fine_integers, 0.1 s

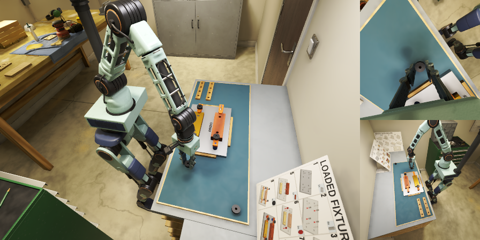R 410 -174 40, 0 0 -100, -91 42 0, 30. Base. Camera 549 -608 786, -23 66 -72, 96 25 -8
40986,-17396,3961,16958,-26434,49,2996,0,0,0

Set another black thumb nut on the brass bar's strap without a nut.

40931,-16699,7061,18872,-25107,50,2179,-2,15,0
